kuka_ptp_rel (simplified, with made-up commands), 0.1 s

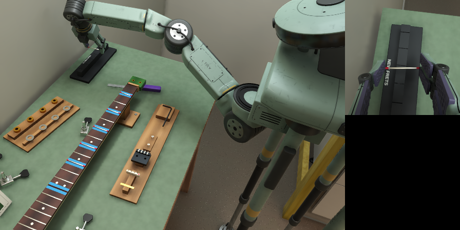R joints 28 117 -114 49 -84 95 94, 905 -169 993, 8 -47 -88, -99 -17 0, 60. Torso joints 608. Base. Camera 235 775 1750, 21 -67 -71, -92 -38 9

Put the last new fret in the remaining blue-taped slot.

PTP_REL {A1 2.99, A2 0.31, A3 6.67, A4 5.59, A5 -2.73, A6 1.07, A7 -2.34}
GRIP(57.9)
